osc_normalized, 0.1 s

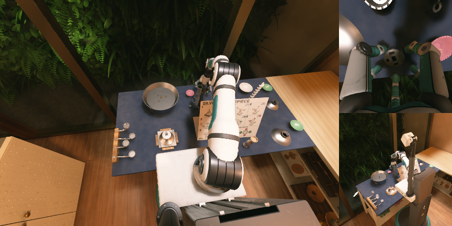R 721 -216 57, 0 0 -100, 89 46 0, 75, tips 0 -45 147, 43 -14 146, 27 37 146, -27 37 146, -43 -14 146. Base. Camera 12 176 896, 52 -7 -85, -14 -99 0

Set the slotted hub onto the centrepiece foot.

[0.005, -0.010, -0.006, 0.000, 0.000, 0.000, 0.05, 0.000, 0.000, 0.000, 0.000, 0.000, 0.000, 0.000, 0.000, 0.000, 0.000, 0.000, 0.000, 0.000, 0.000, 0.000, 0.000, 0.000, 0.000]
